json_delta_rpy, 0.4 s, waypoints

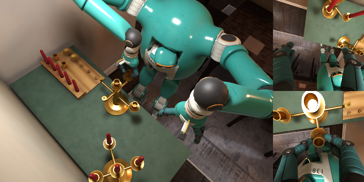R 294 -100 255, 0 0 -100, -28 -96 0, 30, tips 0 -24 146, 12 23 147, -12 23 147. L 489 208 442, 0 0 -100, 0 -100 0, 126, tips 0 75 145, 12 -74 147, -12 -74 147. Base. Camera 746 138 1014, -44 -17 -88, -52 85 10

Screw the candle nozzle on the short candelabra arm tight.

{"right": {"position": {"x": -1.5, "y": -0.1, "z": -0.5}, "rotation": {"roll": -0.3, "pitch": -0.1, "yaw": 50.0}, "thumb": {"thumb_x": 0.0, "thumb_y": -0.1, "thumb_z": 0.0}, "index": {"index_x": 0.0, "index_y": 0.4, "index_z": 0.0}, "middle": {"middle_x": 0.0, "middle_y": 0.3, "middle_z": 0.0}}, "left": {"position": {"x": 0.1, "y": 0.0, "z": -0.3}}, "base": {"forward": 0.1, "left": -0.1, "turn_left": 0.0}}
